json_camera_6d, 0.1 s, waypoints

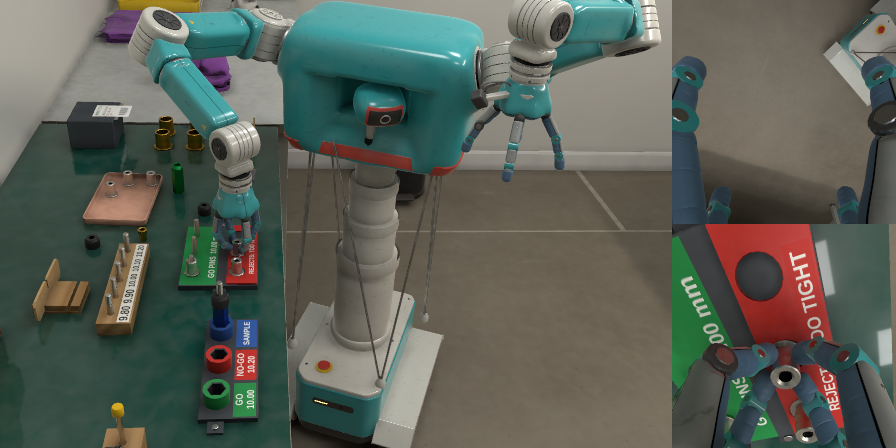R -192 37 1383, -6 84 53, 54 47 -69, 19, tips 0 -15 123, 17 0 123, 0 17 123, -15 0 123. L 280 -110 1132, -5 84 54, -95 -21 23, 126, tips 0 73 123, 73 0 123, 0 -73 123, -73 0 123. Base. Camera 820, 5 -84 -54
{"right": {"position": [-0.192, 0.037, 1.383], "rotation": [0.837, -0.251, 0.487, 0.545, 0.475, -0.691], "gripper": 0.019, "thumb": [0.000, -0.015, 0.123], "index": [0.017, 0.000, 0.123], "middle": [0.000, 0.017, 0.123], "ring": [-0.015, 0.000, 0.123]}, "left": {"position": [0.280, -0.110, 1.132], "rotation": [-0.308, 0.499, -0.810, -0.950, -0.209, 0.232], "gripper": 0.126, "thumb": [0.000, 0.073, 0.123], "index": [0.073, 0.000, 0.123], "middle": [0.000, -0.073, 0.123], "ring": [-0.073, 0.000, 0.123]}, "base": [0.000, 0.000, 0.000]}

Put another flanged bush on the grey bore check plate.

{"right": {"position": [-0.192, 0.034, 1.381], "rotation": [0.837, -0.251, 0.487, 0.545, 0.475, -0.691], "gripper": 0.031, "thumb": [0.000, -0.022, 0.123], "index": [0.023, 0.000, 0.123], "middle": [0.000, 0.023, 0.123], "ring": [-0.021, 0.000, 0.123]}, "left": {"position": [0.279, -0.111, 1.132], "rotation": [-0.308, 0.498, -0.811, -0.950, -0.209, 0.232], "gripper": 0.126, "thumb": [0.000, 0.073, 0.123], "index": [0.073, 0.000, 0.123], "middle": [0.000, -0.073, 0.123], "ring": [-0.073, 0.000, 0.123]}, "base": [0.000, 0.000, 0.000]}
